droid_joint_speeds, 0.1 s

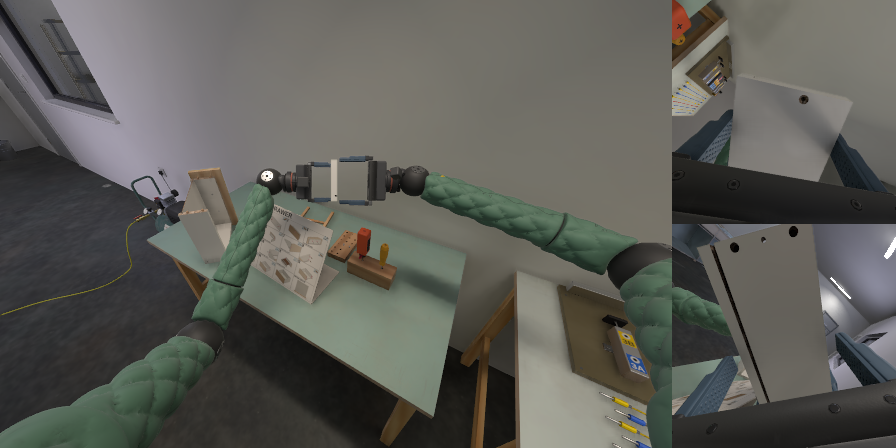R joints 68 48 -72 105 -20 36 -143, 767 -26 468, 0 100 1, 49 0 87, 110. L joints 38 13 -17 91 102 -74 -115, 851 4 418, 0 -100 -2, 50 -1 87, 100. Torso joints 830. Base. Camera 153 -2 801, 78 0 -63, 0 -100 0

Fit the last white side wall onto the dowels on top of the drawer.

[0.04, 0.13, -0.06, -0.01, 0.16, 0.10, -0.13, 0.00, 0.00, 0.00, 0.00, -0.01, 0.01, 0.00, -0.01, 0.19, 0.000, 0.000, 0.000, 0.00]
